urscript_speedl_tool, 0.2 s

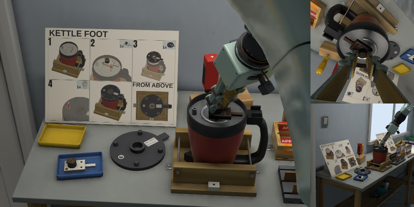R 157 767 1043, -22 87 44, -89 0 -45, 24. Camera 1007, -1 59 80, 100 1 0

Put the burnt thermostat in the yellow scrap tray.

speedl(in_tool([-0.009, 0.000, -0.016, 0.00, 0.00, 0.00]), a=5)
rq_move(255)
